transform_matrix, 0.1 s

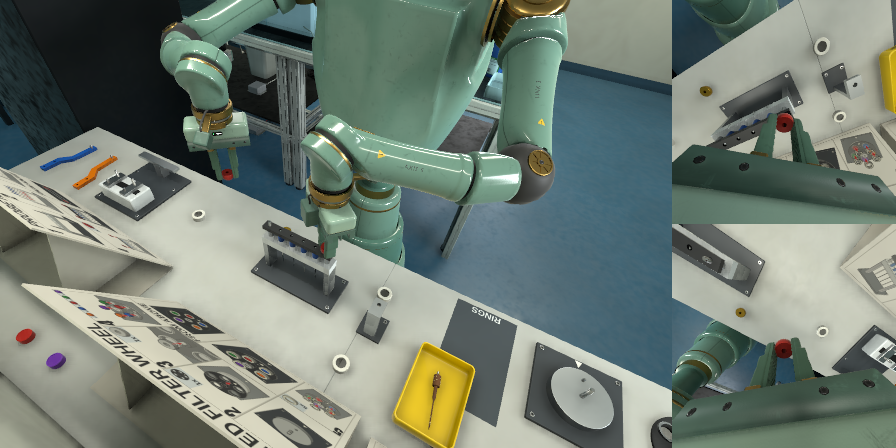R 415 -180 182, -1 0 -100, 71 -71 0, 21. L 454 86 155, 1 -1 -100, 63 78 0, 21. Base. Camera 809 281 642, -61 -31 -73, -50 87 5
right matrix: 0.709 0.705 -0.008 0.415 0.705 -0.709 -0.001 -0.180 -0.006 -0.005 -1.000 0.182; gripper: 0.021
left matrix: -0.776 0.630 0.014 0.454 0.630 0.776 -0.005 0.086 -0.014 0.005 -1.000 0.155; gripper: 0.021
base: 0.000 0.000 0.000

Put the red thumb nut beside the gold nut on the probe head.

right matrix: 0.585 0.811 -0.008 0.416 0.811 -0.585 -0.002 -0.184 -0.006 -0.005 -1.000 0.187; gripper: 0.000
left matrix: -0.401 0.916 0.016 0.453 0.916 0.401 -0.006 0.086 -0.012 0.012 -1.000 0.153; gripper: 0.000
